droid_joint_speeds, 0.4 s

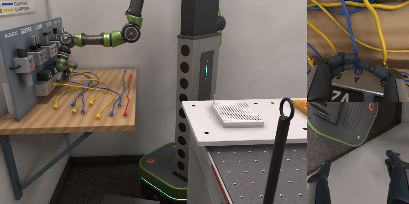R joints 1 -30 44 -23 -29 -10, 5 -217 624, 37 16 -92, 78 48 40, 126, tips 0 -75 146, 12 74 147, -12 74 147. L joints 52 7 83 -25 -74 -98, 363 605 910, 28 -5 -96, -57 79 -20, 3, tips 0 9 127, 12 -11 130, -12 -12 132. Torso joints 799. Base. Camera -998 1221 1346, 67 -65 -37, -70 -71 -1

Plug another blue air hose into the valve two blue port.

[0.01, 0.00, 0.01, -0.01, 0.00, -0.01, 0.00, 0.000, 0.000, 0.000, 0.000, 0.000, 0.000, 0.000, 0.000, 0.000, -0.01, 0.08, -0.11, -0.02, 0.02, 0.05, 1.00, 0.000, -0.010, -0.007, 0.000, 0.006, -0.004, 0.000, 0.007, -0.005, 0.000, 0.000, 0.000, 0.000]
